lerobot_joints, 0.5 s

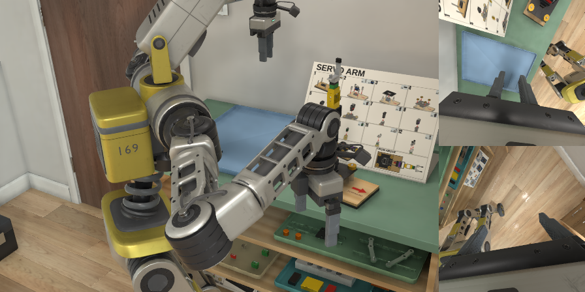R joints 97 110 -74 134 -75 108 -155, 219 -409 249, 0 0 -100, 0 -100 0, 110. L joints 124 55 -99 98 -68 105 -3, 417 272 344, 0 0 -100, -75 -67 0, 30. Torso joints 415. Base. Camera -205 -1179 876, 27 84 -46, 94 -33 -6
{"right_j1.pos": 97.3, "right_j2.pos": 110.2, "right_j3.pos": -73.8, "right_j4.pos": 133.7, "right_j5.pos": -75.5, "right_j6.pos": 108.2, "right_j7.pos": -154.5, "right_grip.pos": 100, "left_j1.pos": 123.8, "left_j2.pos": 54.7, "left_j3.pos": -99.5, "left_j4.pos": 98.3, "left_j5.pos": -67.9, "left_j6.pos": 105.3, "left_j7.pos": -3.3, "left_grip.pos": 27, "t1.pos": 414.6, "forward.pos": 0.0, "left.pos": 0.0, "turn_left.pos": 0.0}

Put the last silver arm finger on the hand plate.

{"right_j1.pos": 97.3, "right_j2.pos": 110.2, "right_j3.pos": -73.8, "right_j4.pos": 133.7, "right_j5.pos": -75.5, "right_j6.pos": 108.2, "right_j7.pos": -154.5, "right_grip.pos": 100, "left_j1.pos": 117.9, "left_j2.pos": 74.9, "left_j3.pos": -102.0, "left_j4.pos": 115.2, "left_j5.pos": -77.2, "left_j6.pos": 100.5, "left_j7.pos": -10.0, "left_grip.pos": 27, "t1.pos": 414.6, "forward.pos": 0.0, "left.pos": -0.1, "turn_left.pos": 0.0}
